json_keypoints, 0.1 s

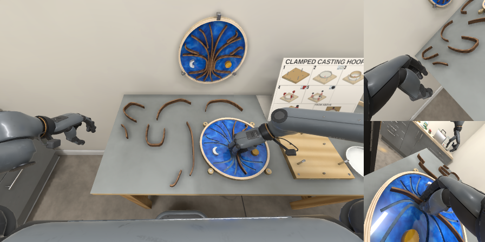R 384 -244 29, 0 7 -100, -1 100 7, 2, tips 17 39 123, 24 57 125, 6 57 124, -14 43 56. L 413 357 135, 0 0 -100, -97 26 0, 38, tips 17 -20 124, 26 -74 125, 6 -74 125, -13 -40 67. Base. Camera 124 -1 612, 59 -1 -81, -2 -100 0
{"right": {"points": [384.0, -252.6, 148.7, 384.3, -255.2, 28.3, 384.2, -233.5, 29.8], "thumb": [16.7, 38.9, 123.2], "index": [24.4, 57.2, 124.5], "middle": [5.6, 57.1, 123.8], "ring": [-13.6, 43.0, 56.0]}, "left": {"points": [412.7, 356.7, 255.1, 384.9, 364.7, 135.1, 440.9, 349.7, 135.1], "thumb": [17.1, -19.7, 123.7], "index": [26.0, -74.4, 125.0], "middle": [5.6, -73.8, 124.6], "ring": [-13.1, -40.1, 66.7]}, "base": [0.0, 0.0, 0.000]}

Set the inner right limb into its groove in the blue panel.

{"right": {"points": [383.7, -252.6, 148.2, 383.9, -256.6, 27.6, 383.8, -232.1, 29.3], "thumb": [16.7, 37.2, 123.3], "index": [24.4, 59.4, 124.6], "middle": [5.6, 59.1, 123.9], "ring": [-13.5, 43.1, 55.9]}, "left": {"points": [412.7, 356.6, 255.2, 385.0, 364.6, 135.2, 440.9, 349.7, 135.2], "thumb": [17.1, -18.9, 123.7], "index": [26.2, -74.5, 125.0], "middle": [5.6, -73.7, 124.6], "ring": [-13.1, -40.1, 66.8]}}
